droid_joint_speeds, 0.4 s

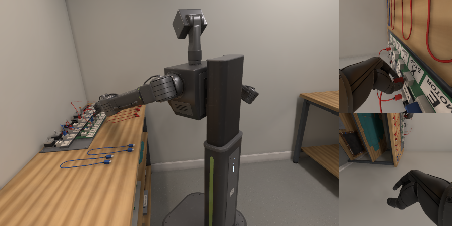R joints -41 42 60 125 71 -57 -64, 360 -529 137, 48 -53 -70, 77 63 5, 13, tips 13 21 104, 13 57 105, 5 37 62, -8 34 55, -18 33 50. L joints 70 20 -80 53 24 -37 2, 769 178 54, 54 52 -67, -72 69 -5, 3, tips 13 -28 104, 13 -49 105, 5 -38 53, -8 -36 47, -18 -35 43. Torso joints 685. Base. Camera -495 798 526, 63 -69 -36, -75 -65 -6

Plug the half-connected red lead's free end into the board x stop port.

[0.00, 0.00, 0.00, 0.00, 0.00, 0.00, 0.00, 0.83, 0.000, 0.000, 0.000, 0.000, 0.000, 0.000, 0.000, 0.000, 0.000, 0.000, 0.000, 0.000, 0.000, 0.000, 0.000, -0.06, 0.00, 0.05, 0.02, -0.22, -0.01, 0.20, 1.00, 0.005, -0.035, -0.028, 0.010, 0.037, -0.028, 0.000, 0.000, -0.003, 0.000, 0.000, 0.000, 0.000, 0.000, 0.000, 0.000, 0.000, 0.000, 0.000]
